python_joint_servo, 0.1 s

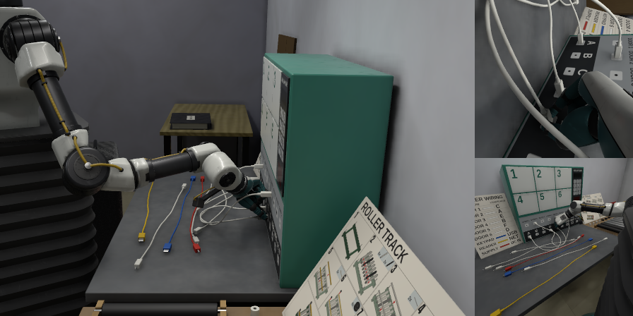R joints 6 33 89 54 -47 -87, 527 -406 873, 59 -34 -73, 46 89 -4, 0, tips 17 37 124, 16 58 126, 7 45 63, -10 43 56, -22 42 51. Torso joints 432. Base. Camera -155 -1389 1386, 50 82 -28, 86 -51 2
arm.servo_j([0.111, 0.568, 1.551, 0.945, -0.815, -1.511])
arm.gripper.move(0.000)
arm.move_thumb(0.017, 0.037, 0.124)
arm.move_index(0.016, 0.058, 0.126)
arm.move_middle(0.007, 0.045, 0.063)
arm.move_ring(-0.010, 0.043, 0.056)
arm.move_little(-0.022, 0.042, 0.051)
torso.move(0.432)
base.move(0.000, 0.000, 0.000)

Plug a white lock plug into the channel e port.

arm.servo_j([0.132, 0.564, 1.521, 0.949, -0.808, -1.534])
arm.move_thumb(0.019, 0.071, 0.107)
arm.move_index(0.023, 0.024, 0.107)
arm.move_middle(0.007, 0.045, 0.064)
arm.move_ring(-0.010, 0.043, 0.057)
